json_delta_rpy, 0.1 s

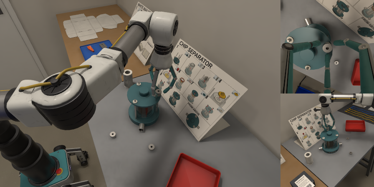R 706 -209 174, 0 0 -100, 12 -99 0, 40, tips 0 -26 199, 23 13 199, -22 14 200. Base. Camera 421 -658 705, 28 64 -72, 91 -41 -1

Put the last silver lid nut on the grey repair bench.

{"arm": {"grip": 0.22}}
